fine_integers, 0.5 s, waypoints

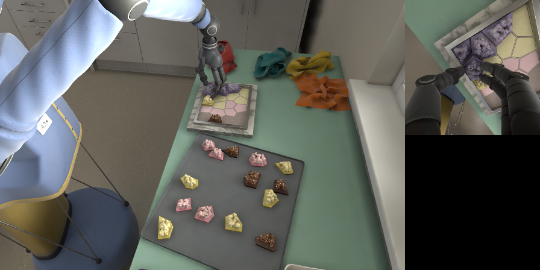R 728 244 76, 0 1 -100, 66 -75 0, 35, tips 0 -28 177, 15 29 178, -15 29 178. Base. Camera 634 -766 835, 3 69 -73, 100 -8 -3
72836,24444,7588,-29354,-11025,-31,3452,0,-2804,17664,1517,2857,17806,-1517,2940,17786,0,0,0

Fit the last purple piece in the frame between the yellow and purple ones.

72706,24453,7112,-29323,-11232,-128,1989,0,-2033,17464,1517,2326,17658,-1517,2408,17641,0,0,3
